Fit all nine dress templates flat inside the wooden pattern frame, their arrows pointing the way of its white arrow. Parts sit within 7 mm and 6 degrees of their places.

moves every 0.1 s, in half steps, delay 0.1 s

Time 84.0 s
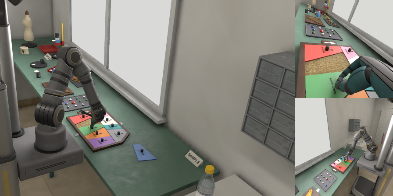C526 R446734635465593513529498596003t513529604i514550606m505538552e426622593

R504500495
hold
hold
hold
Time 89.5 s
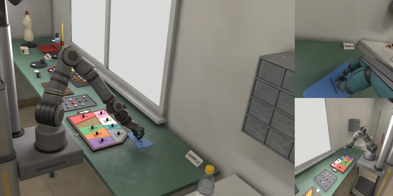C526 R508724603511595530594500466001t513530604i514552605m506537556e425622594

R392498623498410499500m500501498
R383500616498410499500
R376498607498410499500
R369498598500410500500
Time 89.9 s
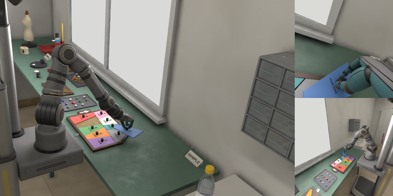C526 R491724623497595530599499514002t513530604i513551605m506538553e420618590

R361498589500412500500e487486476
R354498580500414500500
R350500573500416500500
R354500561500420500500
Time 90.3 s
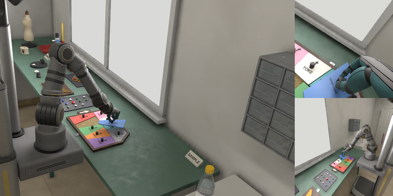C526 R469724638485596524581498558002t513530604i513551605m506538553e418616586

R363504552500426500500
R384512542500438500500
R406526533500450500500
R438538521500468500500
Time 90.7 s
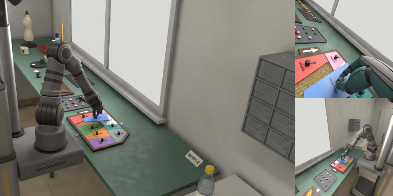C526 R446724647477596516551498586002t513530604i513551605m506538553e416615585

R464544511500482500500
R485534506
hold
hold
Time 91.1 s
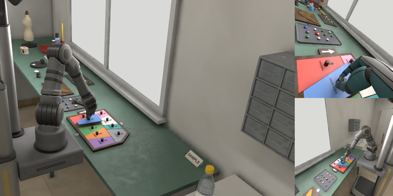C526 R438731649475596512538498593002t513530604i513551605m506538553e415619591

hold
hold
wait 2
R498500495506500500500
R496502492509502499500
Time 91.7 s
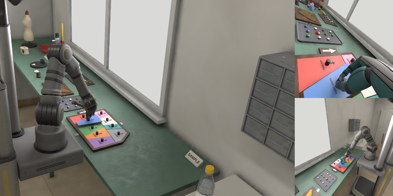C526 R438731650475596512538498593002t513530604i513551605m506538553e415619592

R496504492510502497500
R500506494e487508512
R501510496
R501512498
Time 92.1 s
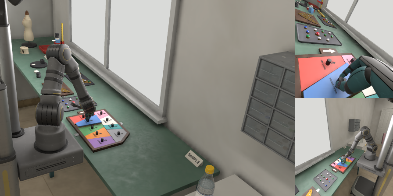C526 R437732649476596517538494592002t513530604i513551605m506538553e414620593

hold
R498504499
R497500497
hold
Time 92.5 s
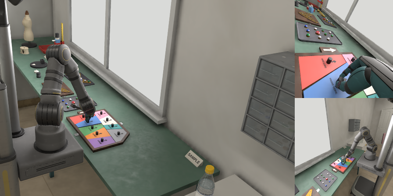C526 R437734649476596517538493592002t513530604i513551605m506538553e413621595

R499500497499500502500
R501502498499500504500
R501504498
R501504498499500504500
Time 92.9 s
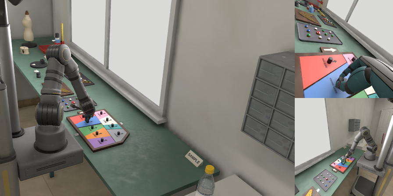C526 R437734648475596516539494592002t512530604i513552605m506538553e413621595

Rt503509497i502489496
hold
hold
hold
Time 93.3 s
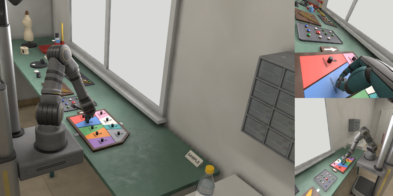C526 R437734648474595516539495592002t513531604i513552605m506538553e414621596

R501502498t501507498i501491497
Rt500502499i500497499
Rt500499500i500501500
R501496498t500499500i500501500
R501480498t500498500i500501500
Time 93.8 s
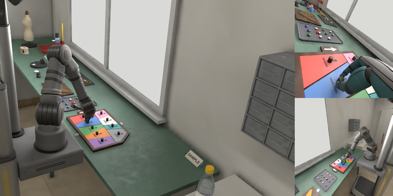C526 R437735648474595516539495592003t513530604i513553605m506538553e414622596

R501458498t500497500i500502500
R503430499t500493500i500505500m500500501
R505408498t500487500i500510500m500499504
R511390498t500485500i500513500m500498506
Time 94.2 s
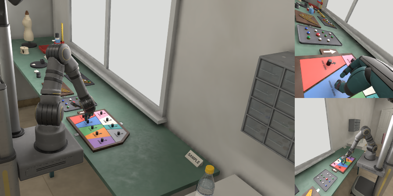C526 R437730648474595516539495592008t513527604i513556606m506538553e414618590

R521378495i500509500m500499506
R540380488t500493500m500500505
R561390483m500500504
R587422475
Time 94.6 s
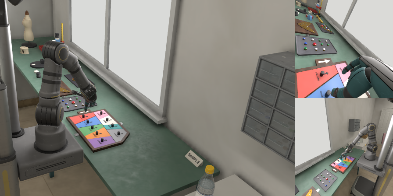C526 R439712648474595516538495592027t513513604i513567606m506536560e416610571

R603454470
R604480468
R590494472
R562498481
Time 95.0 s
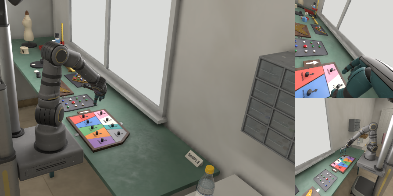C526 R453701644474595516539495592028t513511604i513568606m506536562e417609566

hold
hold
hold
hold
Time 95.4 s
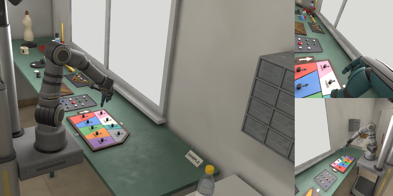C526 R461701641474595516539495592028t513511604i513568606m506536562e419610569

hold
hold
hold
hold
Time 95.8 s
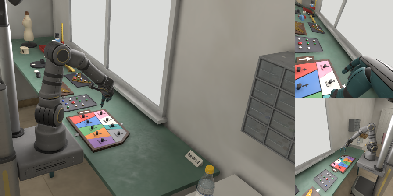C526 R461701641474595516539495592028t513511604i513568606m506536562e419610569

hold
hold
hold
hold
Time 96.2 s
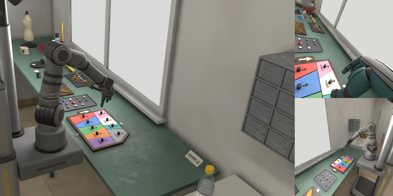C526 R461701641474595516539495592028t513511604i513568606m506536562e419610569

done
